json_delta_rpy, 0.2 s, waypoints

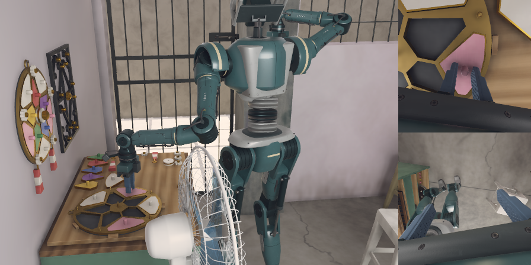R 285 -304 455, 0 0 -100, 0 -100 0, 110. L 5 594 44, 0 0 -100, 77 -64 0, 24. Base. Camera -1289 934 753, 84 -42 -34, -45 -89 -1

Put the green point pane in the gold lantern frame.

{"right": {"position": {"x": -0.3, "y": -0.2, "z": 0.1}}, "left": {"position": {"x": 1.3, "y": -0.4, "z": 13.0}, "rotation": {"roll": 0.1, "pitch": -0.1, "yaw": 0.0}}, "base": {"forward": 0.3, "left": -0.1, "turn_left": 0.0}}
